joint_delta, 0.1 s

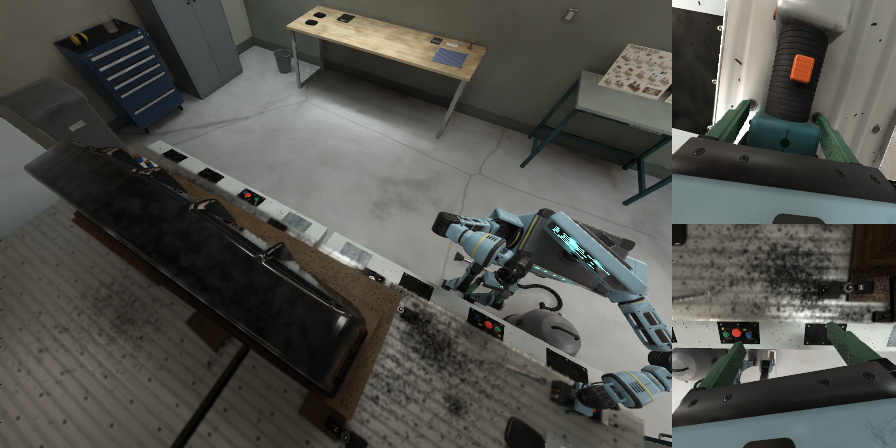R joints 151 56 -84 119 105 -101 52, 440 -250 368, 31 0 -95, 22 -97 7, 110. L joints 116 46 -104 89 -106 85 -45, 557 353 29, 1 29 -96, 100 -3 1, 88. Torso joints 363. Base. Camera 963 -682 1383, -44 -24 -87, -49 87 1

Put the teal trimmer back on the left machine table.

R500501500500500500500500 L507502502506503509501500 B500500500
